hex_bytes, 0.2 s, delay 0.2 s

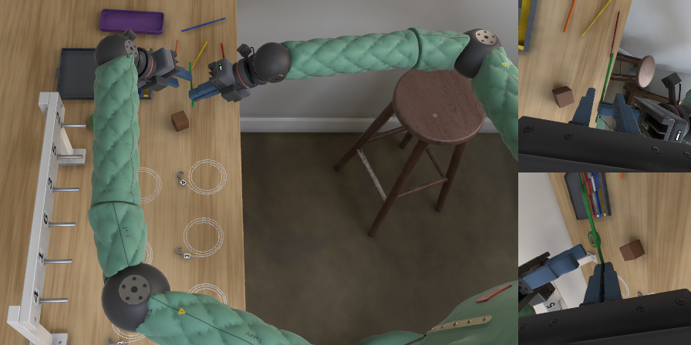R -61 1213 815, -83 55 -8, 55 83 6, 4. L -96 1186 840, 57 76 30, 78 -62 9, 30. Camera 2127, 7 89 45, 100 -7 0

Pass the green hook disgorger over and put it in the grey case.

800800800800800800FFF8037FC81F7FE802814B9D
